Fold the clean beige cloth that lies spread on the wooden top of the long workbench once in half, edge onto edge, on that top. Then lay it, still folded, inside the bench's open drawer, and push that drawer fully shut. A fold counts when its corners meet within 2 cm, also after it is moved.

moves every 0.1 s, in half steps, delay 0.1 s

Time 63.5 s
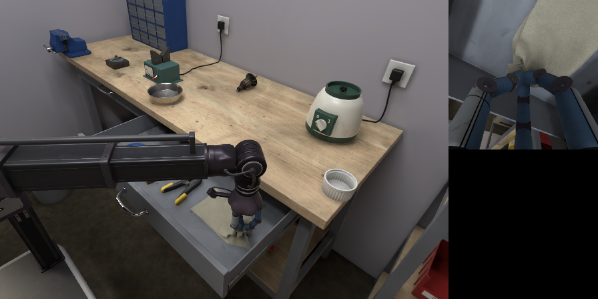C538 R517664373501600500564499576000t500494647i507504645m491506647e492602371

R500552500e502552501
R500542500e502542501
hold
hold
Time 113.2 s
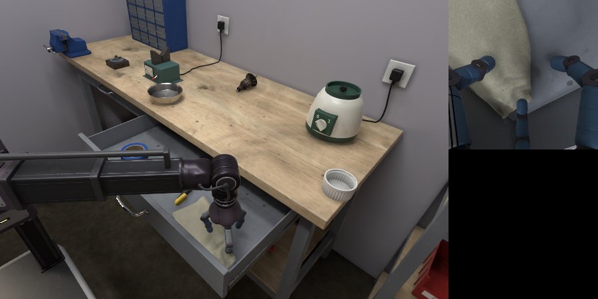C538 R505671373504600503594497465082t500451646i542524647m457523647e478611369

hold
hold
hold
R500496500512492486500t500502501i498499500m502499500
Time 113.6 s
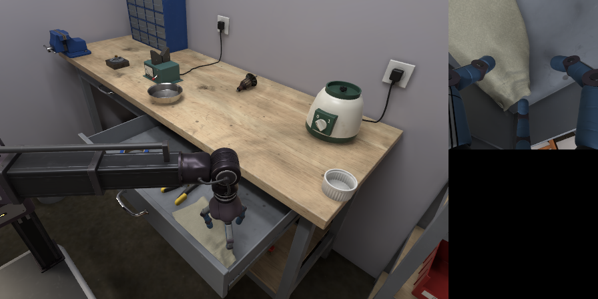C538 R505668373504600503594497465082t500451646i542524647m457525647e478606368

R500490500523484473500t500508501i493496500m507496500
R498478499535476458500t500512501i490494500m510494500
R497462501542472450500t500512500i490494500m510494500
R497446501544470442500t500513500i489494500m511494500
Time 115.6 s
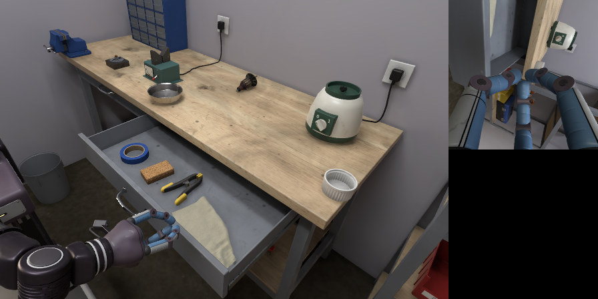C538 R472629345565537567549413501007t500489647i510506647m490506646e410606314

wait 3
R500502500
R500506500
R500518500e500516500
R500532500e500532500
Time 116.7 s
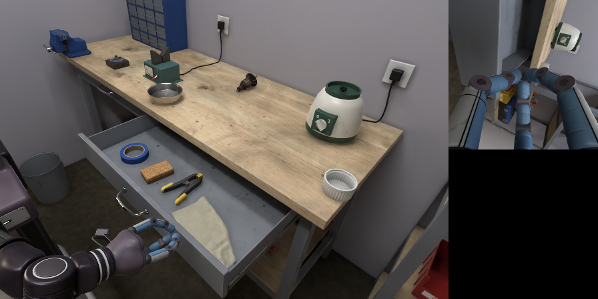C538 R472638345565538566549413502008t500488647i510506647m490506646e410613314

R500570500e502556501
R500564500e500556500
R500562500e500556500
R500562500e500556500
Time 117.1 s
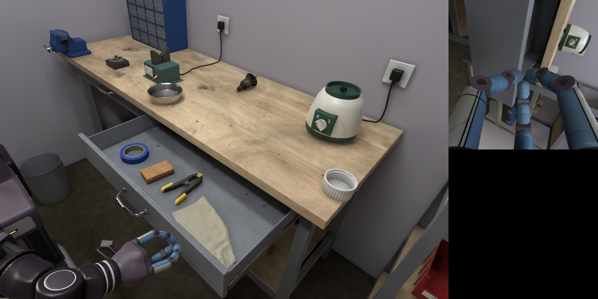C538 R472648345564539566550413503008t500488647i510506647m490506646e410623314

R498564499e500556500
R500562500e500556500
R500564500e500556500
R500562500e502556501
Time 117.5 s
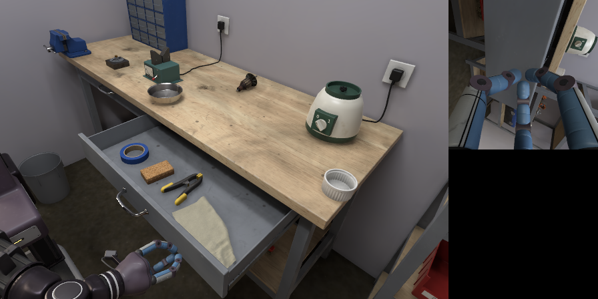C538 R472658345564539566550413503008t500488647i510506647m490506646e410633314

R500562500e500556500
R500560500e500556500
R500552500e499556497
R500540500e499546497
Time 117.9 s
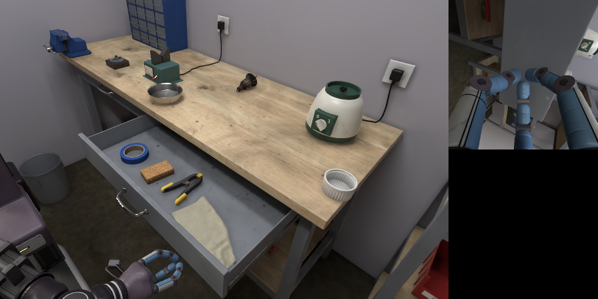C538 R472668345564539566550413502008t500488647i510506647m490506646e410643314

R500524500501500498500
hold
hold
hold
hold
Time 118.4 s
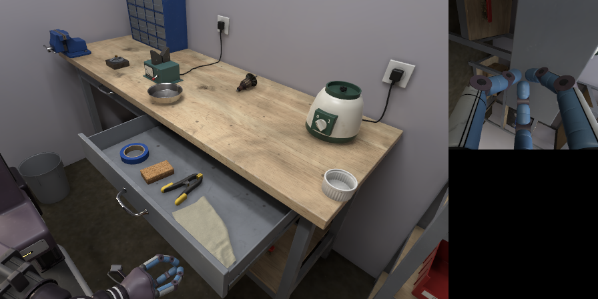C538 R472672345565538566549413502008t500488647i510506647m490506646e409649314

R513500514
R526500527502500501500
R535500536
R535500536
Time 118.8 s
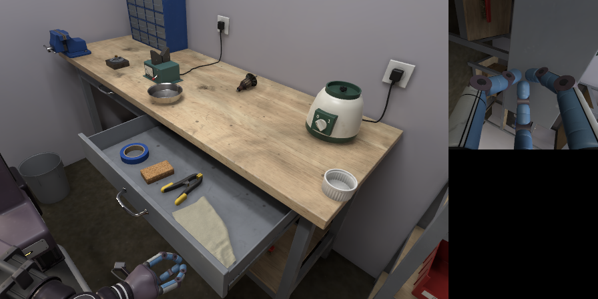C538 R475672348564538567549413502008t500488647i510506647m490506646e411649315

R534500534
R536500535
R541500542
R550500551i502504502
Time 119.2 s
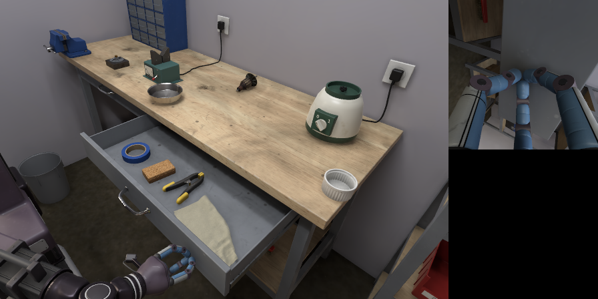C538 R480672353564537567549413501005t500488647i509503645m490505646e416649320

R561500561m499502501
R568500569i503505502
R575500577i503505503
R580500580i503506503
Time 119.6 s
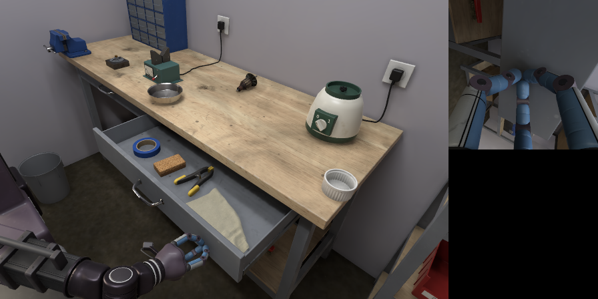C538 R490672363564537567549413501005t500488647i509503645m490505646e424649327

R581500583m499502502
R583500583i504507504m499503502
R583500583m498503502
R583500583i505507503
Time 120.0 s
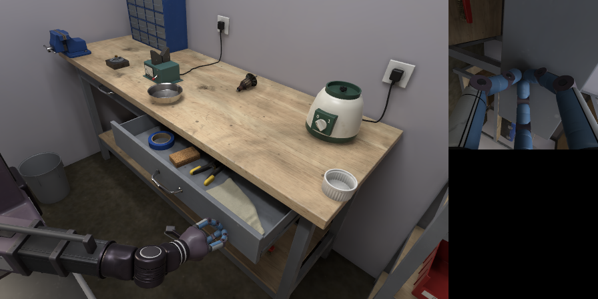C538 R503672376564538567549413501006t500488647i509504646m490506647e437649337

R581500583i505507503
R578500579m498502501
R572498573i506507504
R568498569
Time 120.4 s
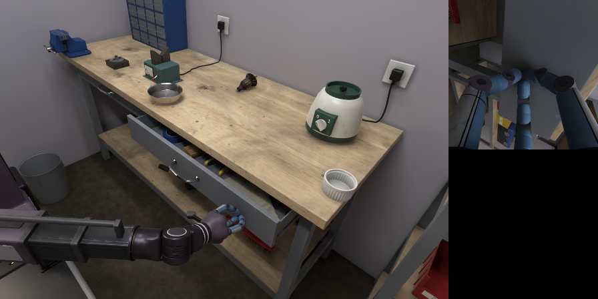C538 R516672390564538567549413502006t500488647i509505646m490506647e449649348

R563498562
R556498556i507507503
R548500547i507508503m498501500
R538500540
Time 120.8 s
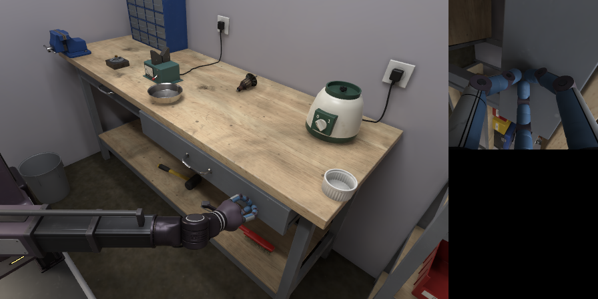C538 R525672400564537567549413501007t500488647i509505646m489507647e460649357

R529500531
R523498525m501499500
Ri507507504
hold
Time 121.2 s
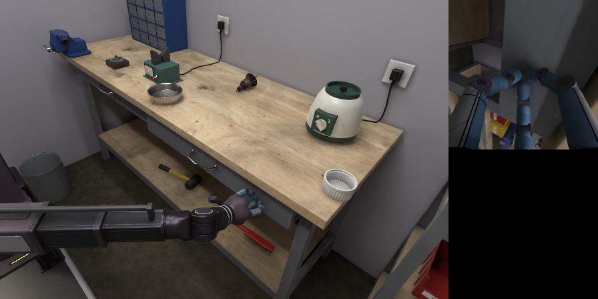C538 R530672405564538567549413501009t500488647i510506646m488507647e465649362

hold
R504500502
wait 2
R504500505i507507504
R508500506
R511500510i508506504
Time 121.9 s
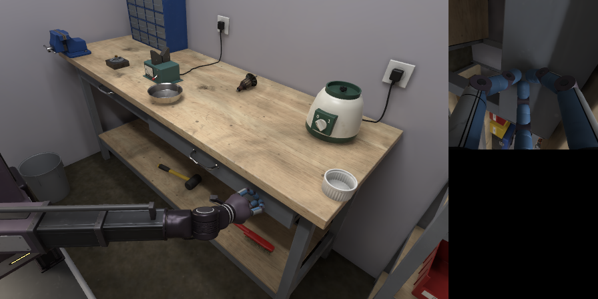C538 R531672405564537567549413501008t500488647i510506646m489506647e466649363

R514500512
R514500512
R513500514
R513500514
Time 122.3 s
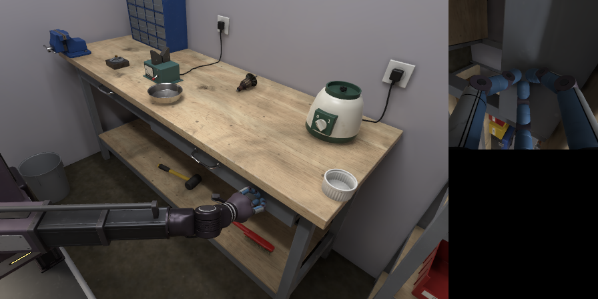C538 R532672407564537567549413501009t500488647i511506647m489506647e467649364

R511500513
R511500510i501501500
R511500510i495496498
R511500510i494495497
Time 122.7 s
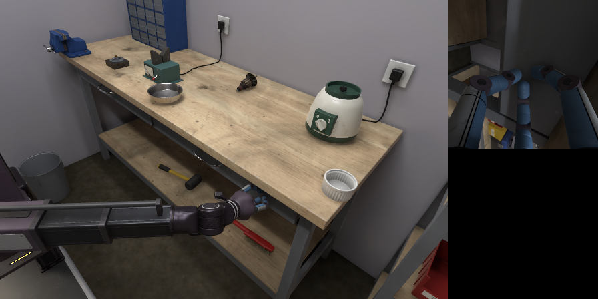C538 R534672409564537567549413501013t500488647i516511649m489506647e469649366

R512502511i494496498
R512502511i496498498
R512502511
R513502514i500501500
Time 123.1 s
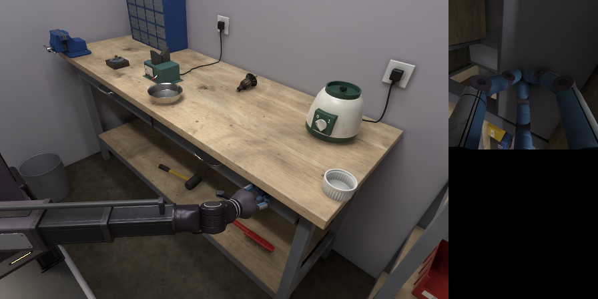C538 R536672410565537567549413501006t500488647i508504645m490505646e471649367

R514502516i501502501
R516502517500500500500i502503502
R502502501i503504503m498504502
R499502502i504506504m497506503
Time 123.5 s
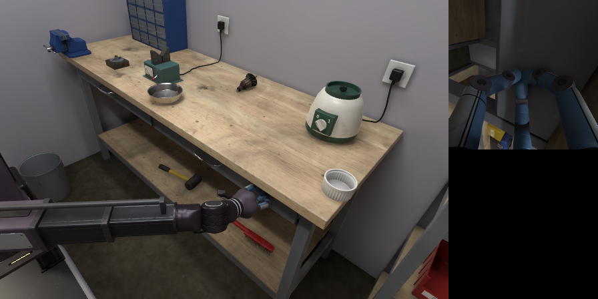C538 R537672410565537566549413501002t500488647i507502643m491502644e472649368

Ri505507505m497507504
Ri506506504m497506503
R504500502i508506504m497506503
Rm497506503
R504500502i509506505m497507503
R491500491i510506505
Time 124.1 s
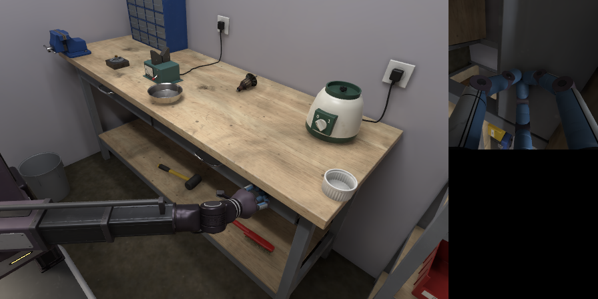C538 R536672410565537566549413501004t500488647i507505645m491504646e471649367

R474500475t500499500i511507505m496508503
R458498456t500493500i517510504m490509502
R443498441t500496500i505503501m498499500
R436500433t500495500i501499498m497498498
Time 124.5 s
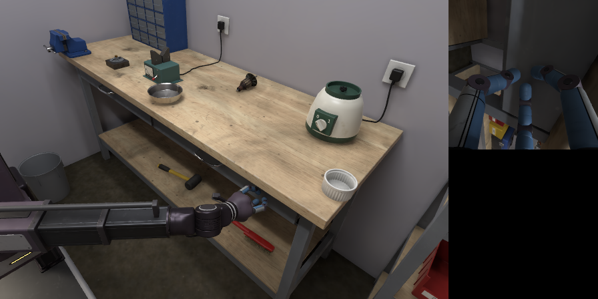C538 R531672406565537566549413501022t500485647i519512650m485512649e468649365

R433500429498500499500t500492500i501500497m495500498
R433500429t500487500i506503498m490504499
R433500429t500483500i512507499m486508500
R433500434t500485500i513507500m486507500
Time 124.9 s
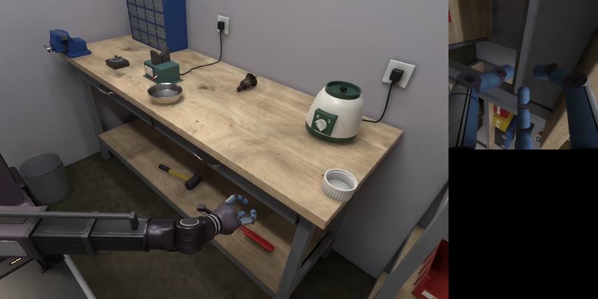C538 R520672394565537566549413501034t500474647i522513647m479513647e456649354

R433500434
R442500443
R454500454
R472500472
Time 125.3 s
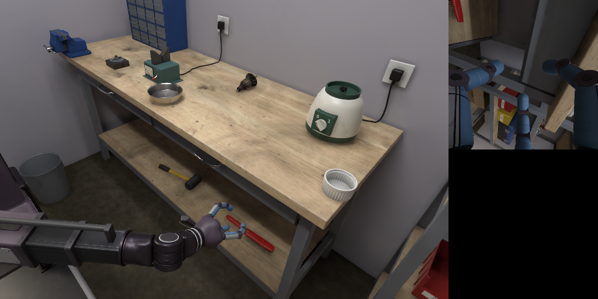C538 R509672383565537566549413502059t500462647i533519647m467518647e445649345

hold
R496500495
hold
hold
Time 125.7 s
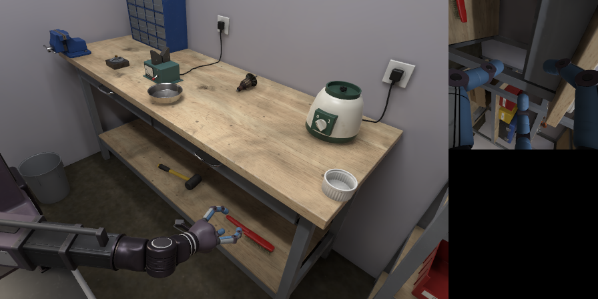C538 R507672380565537566549413502060t500462647i533519647m467519647e442649342

hold
hold
hold
hold
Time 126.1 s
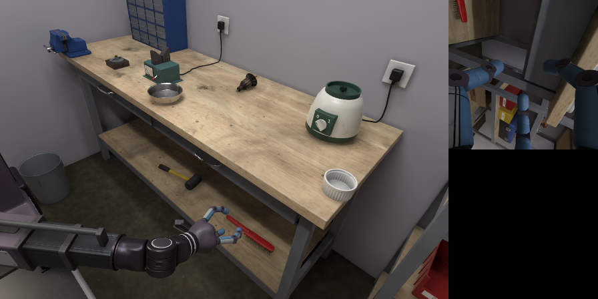C538 R507672380565537566549413502060t500462647i533519647m467519647e442649342

hold
hold
hold
hold
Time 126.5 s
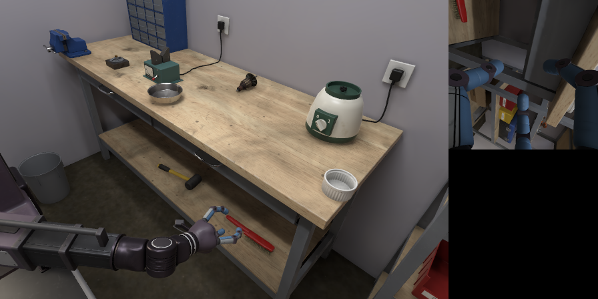C538 R507672380565537566549413502060t500462647i533519647m467519647e442649342

done
